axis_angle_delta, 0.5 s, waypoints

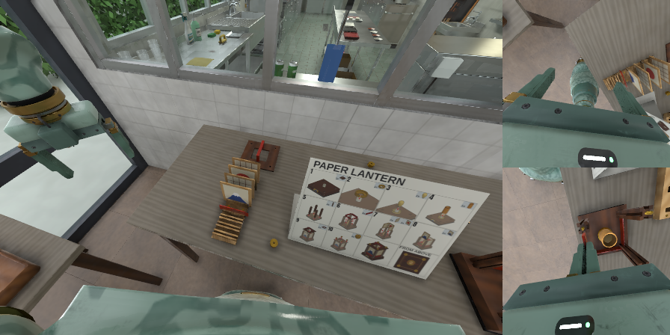R 153 -669 1058, 3 14 -99, 98 -18 0, 4. L 349 364 1137, 0 0 -100, 57 -82 0, 110. Base. Camera 128 6 1414, 64 5 -77, 8 -100 0

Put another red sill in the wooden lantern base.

right position: -0.1 0.0 -2.5; rotation: 0.04 0.78 0.62 0.7; gripper: 0.0
left position: 0.0 0.0 0.0
base: 0.0 0.0 0.0
